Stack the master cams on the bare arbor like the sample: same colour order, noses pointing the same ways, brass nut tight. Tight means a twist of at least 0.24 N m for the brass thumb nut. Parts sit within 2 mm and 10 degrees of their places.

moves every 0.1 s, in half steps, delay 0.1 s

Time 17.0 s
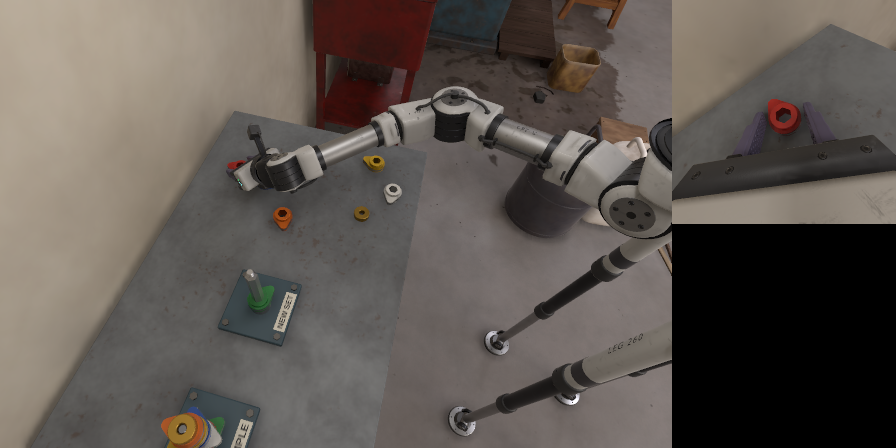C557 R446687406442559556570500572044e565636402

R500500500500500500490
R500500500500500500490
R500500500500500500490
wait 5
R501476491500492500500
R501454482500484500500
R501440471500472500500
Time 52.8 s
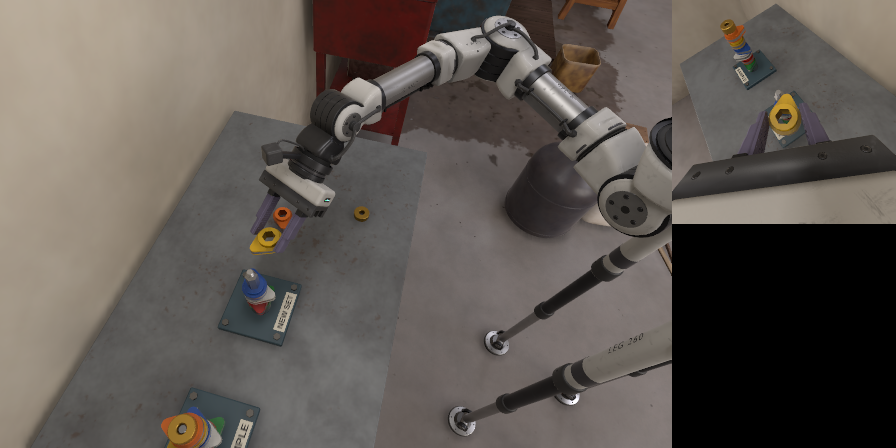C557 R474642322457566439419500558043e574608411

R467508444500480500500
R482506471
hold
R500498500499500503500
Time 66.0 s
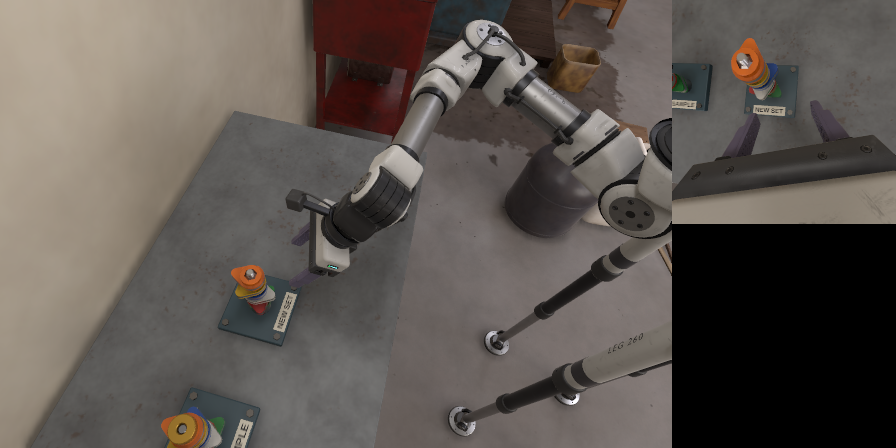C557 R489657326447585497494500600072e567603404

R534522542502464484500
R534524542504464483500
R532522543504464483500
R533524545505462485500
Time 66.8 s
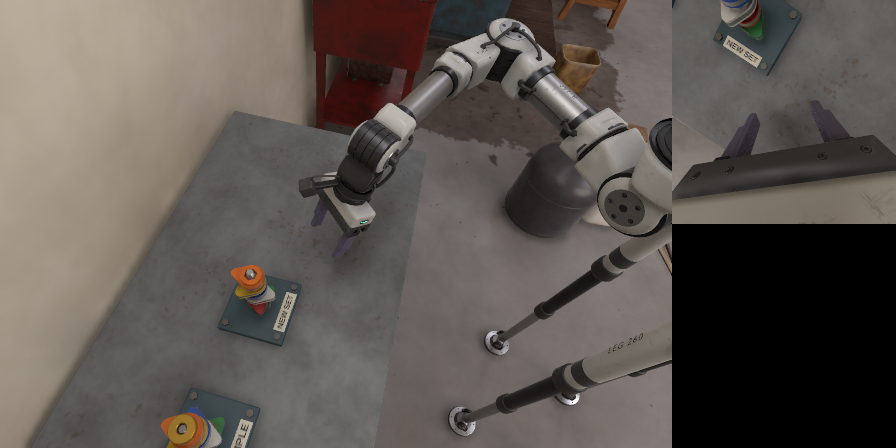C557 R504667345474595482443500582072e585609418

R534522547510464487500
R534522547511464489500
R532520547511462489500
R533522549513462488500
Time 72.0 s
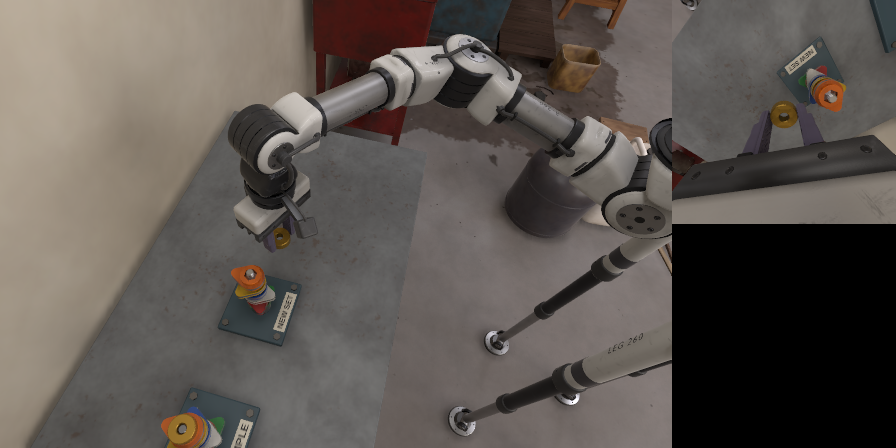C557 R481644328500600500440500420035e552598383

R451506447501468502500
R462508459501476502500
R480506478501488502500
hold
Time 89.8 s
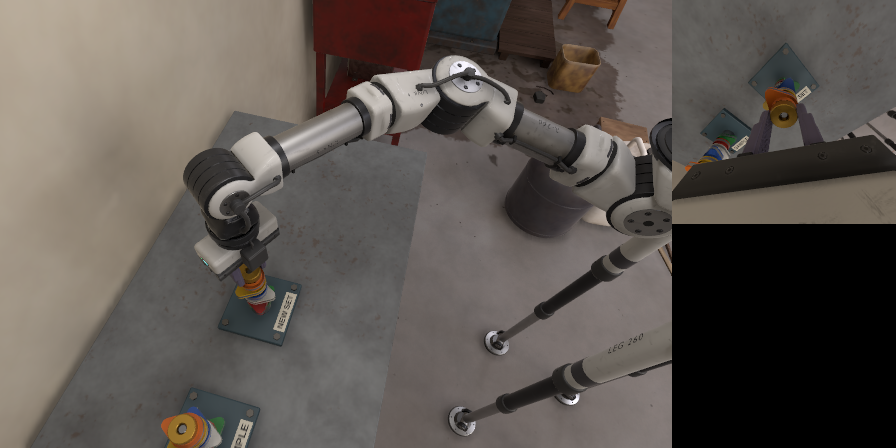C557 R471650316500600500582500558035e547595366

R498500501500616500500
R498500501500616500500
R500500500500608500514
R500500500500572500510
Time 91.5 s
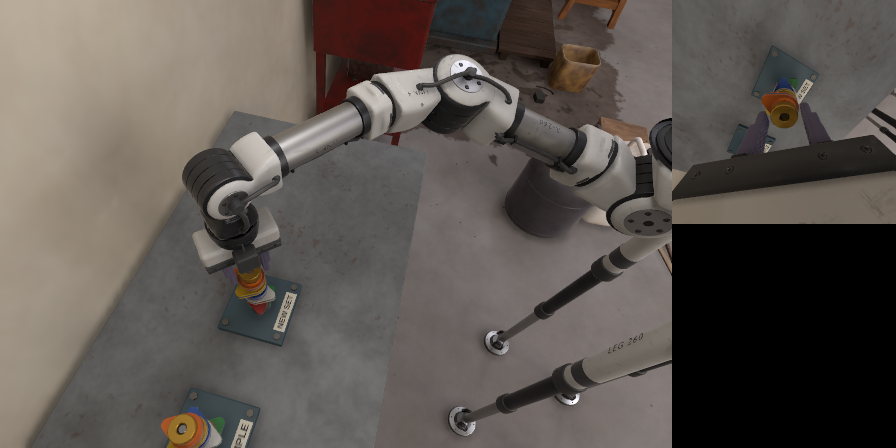C557 R471650316500600500577500563045e546595366

R500500500500384500500
R500500500500384500500
R500500500500384500500
R500500500500384500500
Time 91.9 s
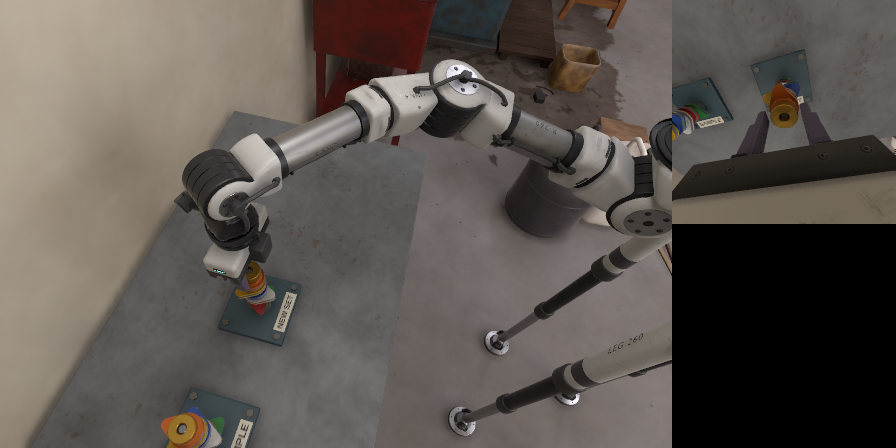C557 R471650316500600500517500598045e546597366

R500500500500384500500
R500500500500384500500
R500500500500384500500
R500500500500384500500
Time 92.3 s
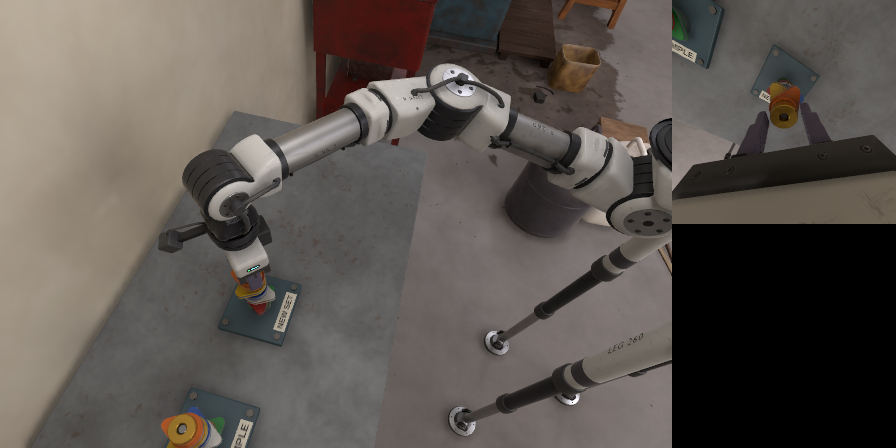C557 R471650316500600500441500580045e545599367

R500500500500384500500
R500500500500384500500
R500500500500384500500
R501500502500384500500
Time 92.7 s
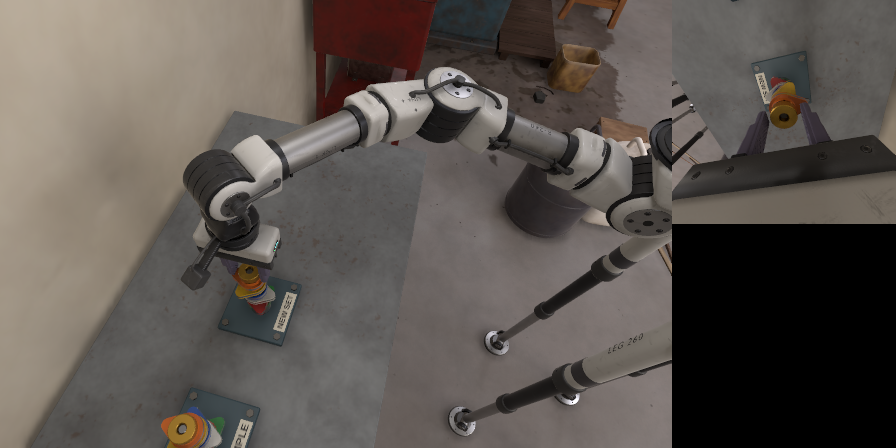C557 R471650316500600500400500502045e545601367

R501500502499384498500
R500500500499384498500
R499500498500384500500
R500500500500384500500
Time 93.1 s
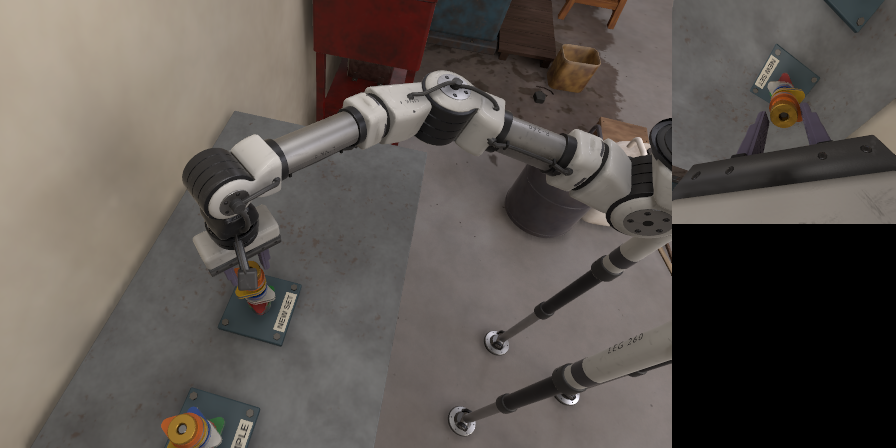C557 R471650316500600500430500429045e545603367

R500500500500384500500
R500500500500384500500
R500502500500390500500
R500500500500428500500
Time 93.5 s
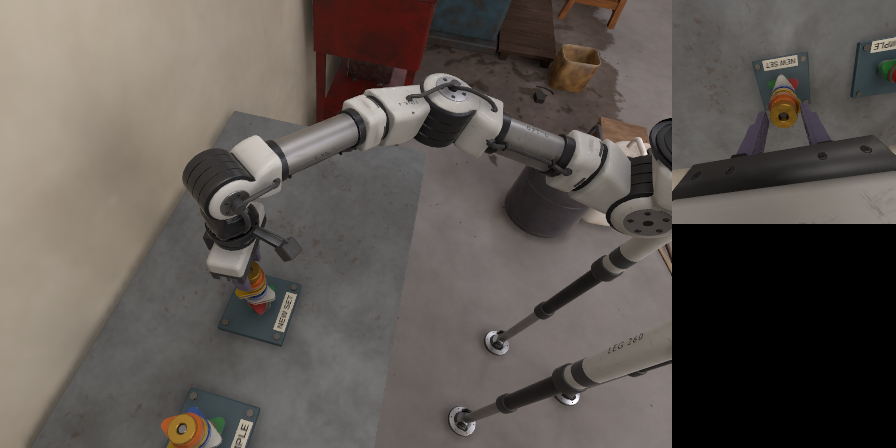C557 R471650316500600500493500400045e545604367

R500500500500470500500
hold
R500500500500500500460
R500500500500502500460
R500500500500502500460
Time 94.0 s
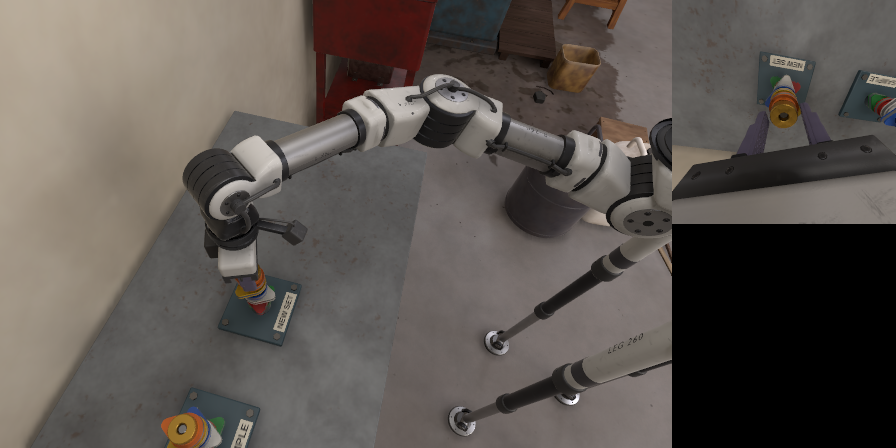C557 R471650316500600500515500401045e545604367

hold
hold
R500500500500500500490
R500500500500506500490
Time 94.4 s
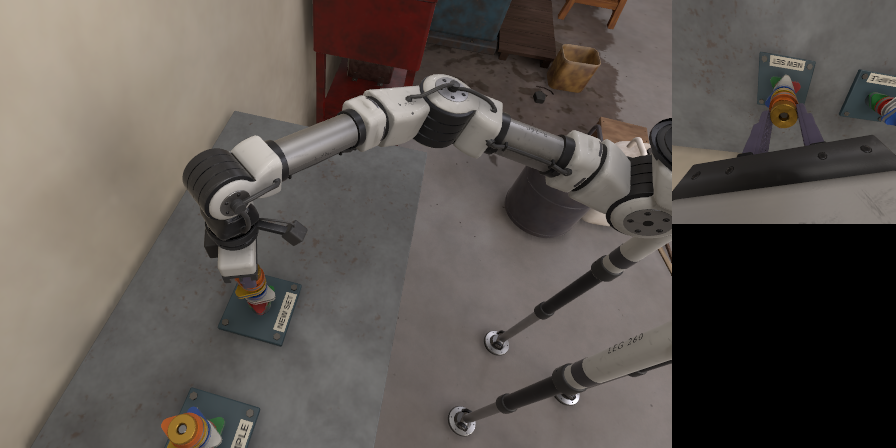C557 R471650316500600500514500401035e545604367

R500500500500544500490
R500500500500586500500
R500500500500612500500
R500500500500616500500
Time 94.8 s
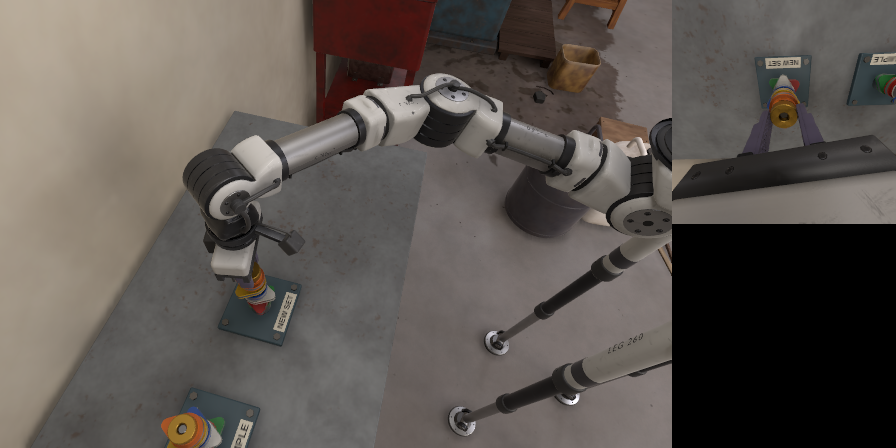C557 R471650316500600500476500403035e545603367

R500500500500616500500
R500500500500616500500
R500500500500616500500
R500500500500616500500
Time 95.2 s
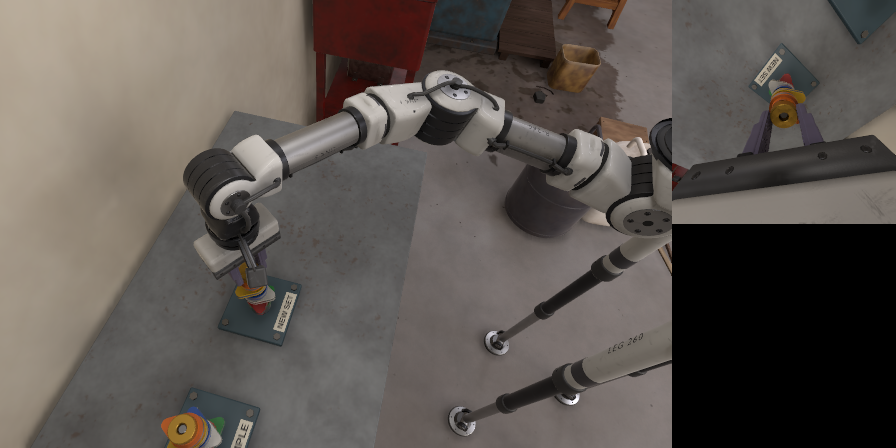C557 R471650316500600500413500451035e545602367

R500500500500616500500
R500500500500616500500
R500500500500616500500
R500500500500618500500
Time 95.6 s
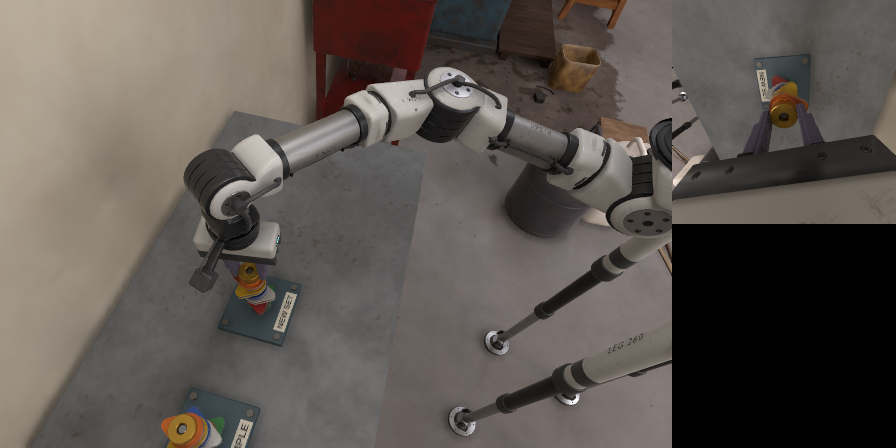C557 R471650316500600500404500529035e545600367

R500500500500618500500
R500500500500616500500
R500500500500616500500
R500500500500616500500
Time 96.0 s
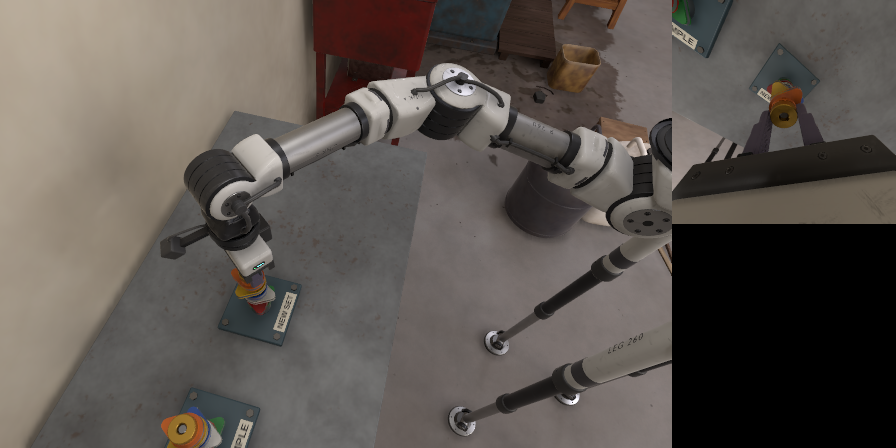C557 R471650316500600500455500589035e546599367

R500500500500616500500
R500500500500616500500
R500500500500616500500
R500500500500616500500
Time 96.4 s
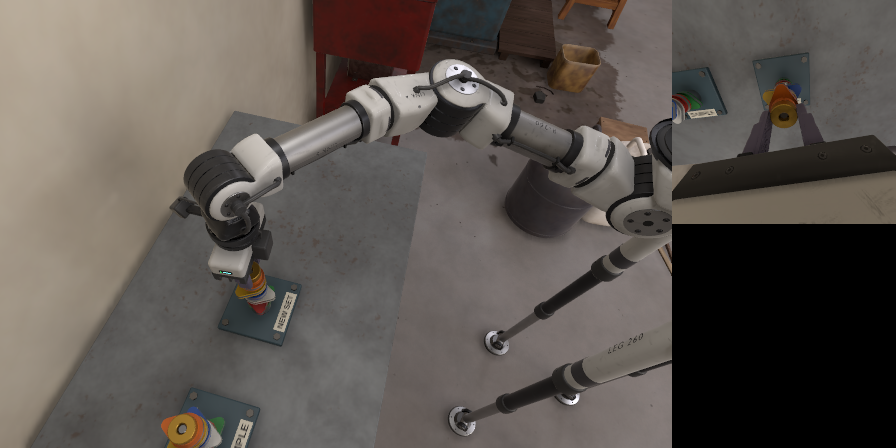C557 R471650316500600500534500594035e546597367

R500500500500616500500
R500500500500618500500
R500500500500618500500
R500500500500616500500
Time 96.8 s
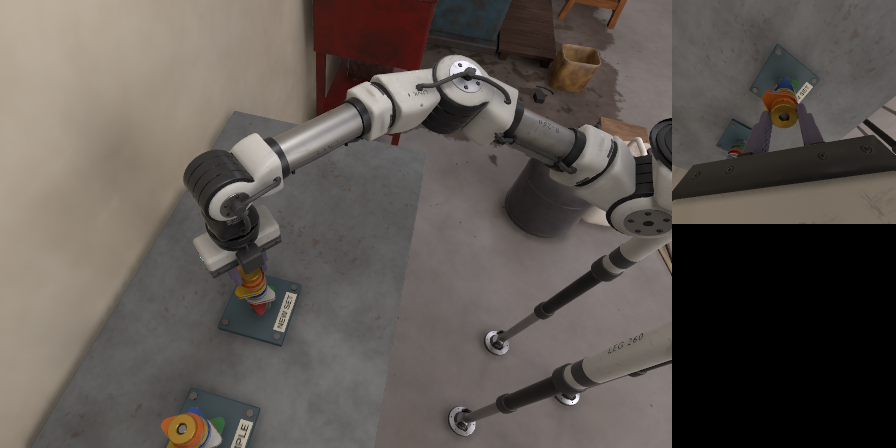C557 R471650316500600500592500539035e547594366

R500500500500616500500
R500500500500608500514
R500500500500572500510
hold
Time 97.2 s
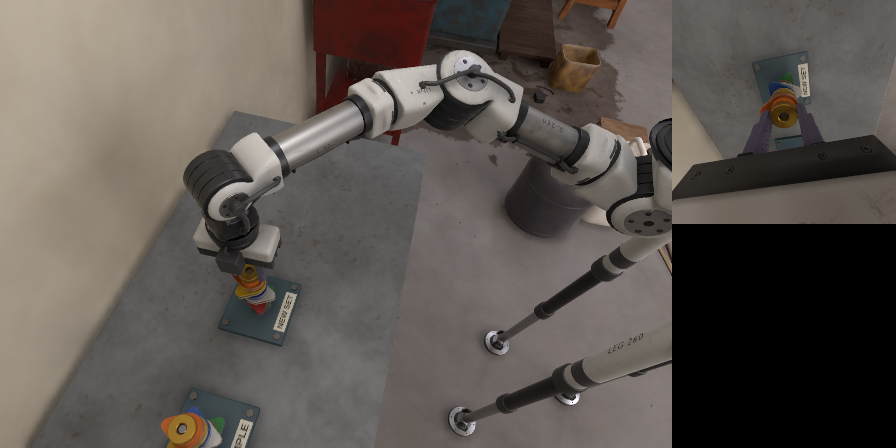C557 R471650316500600500594500465035e547592365

hold
hold
R500500500500500500500
hold
hold
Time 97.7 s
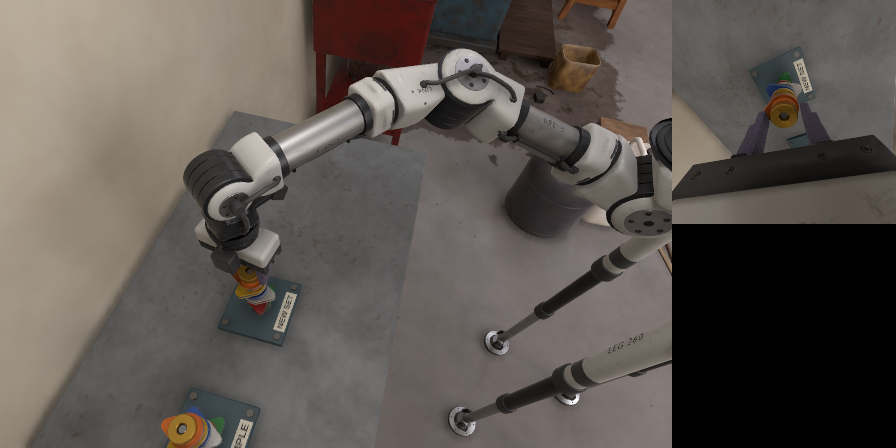C557 R471650316500600500591500459045e547592365

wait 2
R500500500500454500500
R500500500500410500500
R500500500500386500500
R498500501500384500500
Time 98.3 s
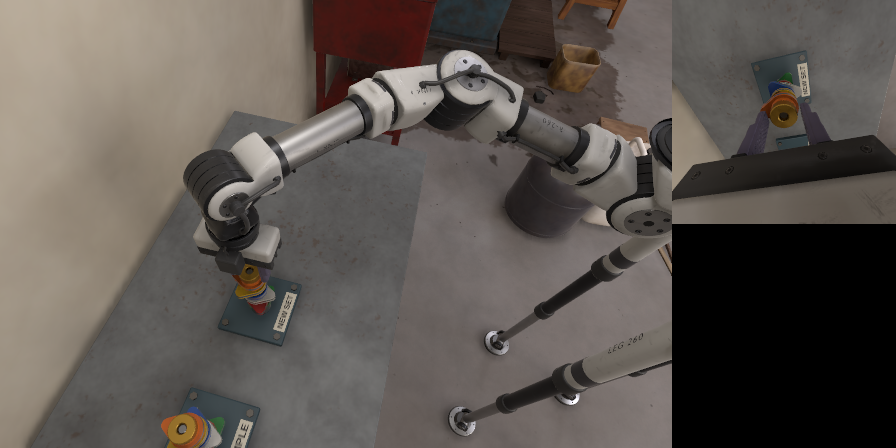C557 R471650316500600500600500497045e547594366

R500500500500384500500
R500500500500384500500
R500500500500384500500
R500500500500384500500
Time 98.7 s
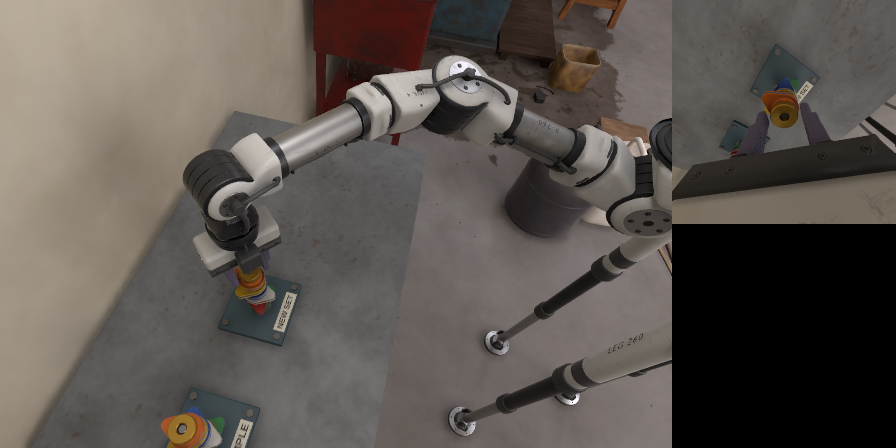C557 R471650316500600500571500571045e546596366

R500502500500384500500
R500500500500384500500
R500500500500384500500
R500500500500384500500
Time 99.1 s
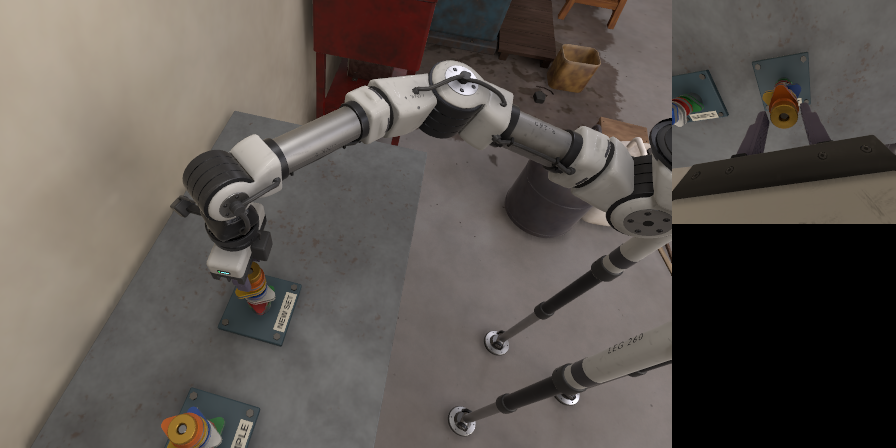C557 R471650316500600500497500600045e546598367

R500500500500382500500
R500500500500382500500
R500500500500384500500
R500500500500384500500
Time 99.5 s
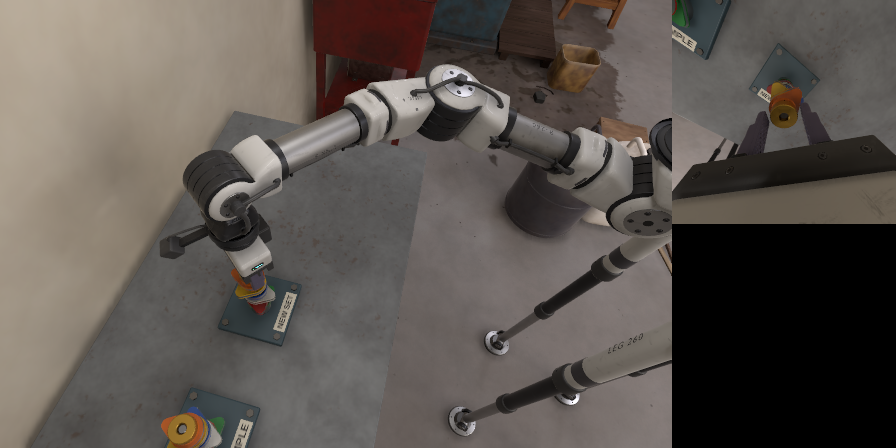C557 R471650316500600500432500574045e545600367

R500500500500384500500
R500500500500384500500
R500502500500384500500
R500502500499384498500
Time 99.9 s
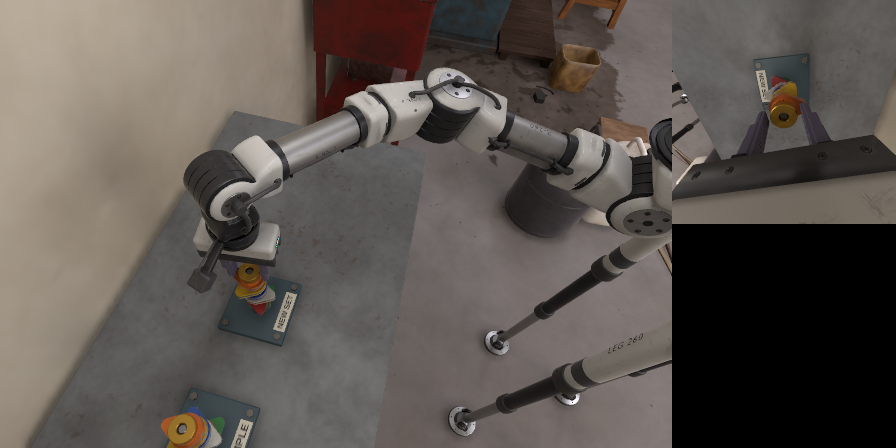C557 R471650316500600500400500492045e545602367

R500500500500384500500
R500498500500384500500
R500500500500384500500
R500500500500384500500
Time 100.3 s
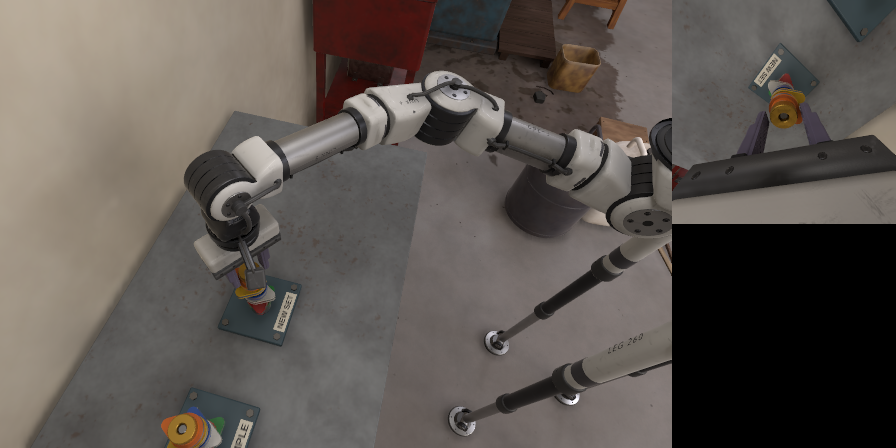C557 R471650316500600500437500422045e545603367

R500500500500384500500
R500500500502392499500
R500500500502428499500
hold
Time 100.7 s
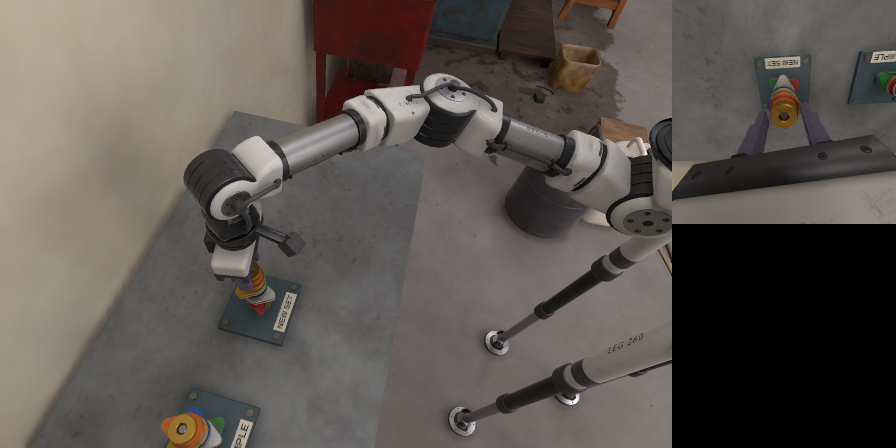C557 R471650316500600500509500400045e545604367

R500500500
R500500500500500500460
R500500500500500500460
R500500500500500500460
hold
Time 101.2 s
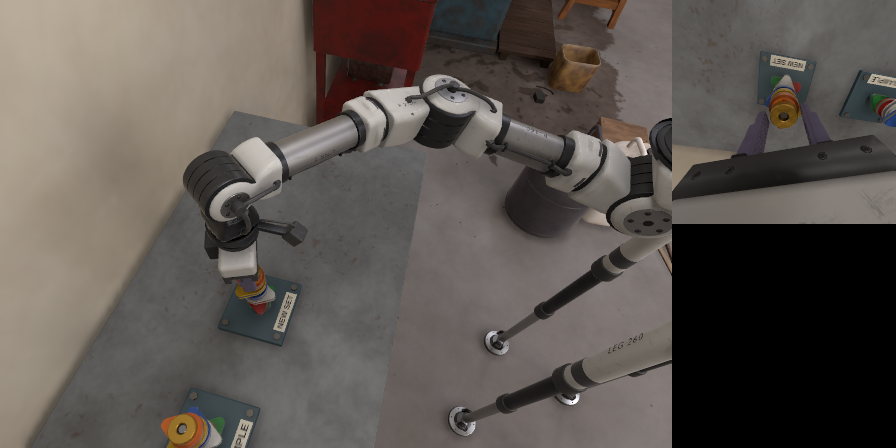C557 R471650316500600500515500401040e545604367

R500500500500500500464
hold
R500500500500508500500
R500500500500544500500
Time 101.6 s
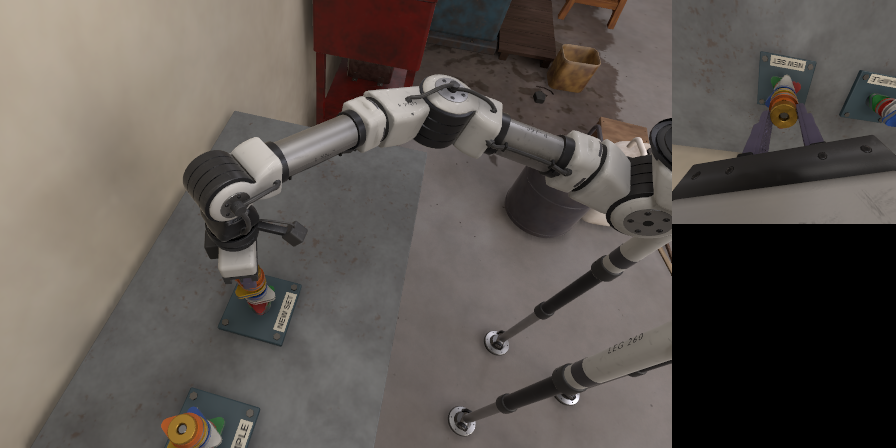C557 R471650316500600500514500401035e545604367

R500500500500586500500
R500500500500610500500
R500500500500614500500
R500500500500614500500
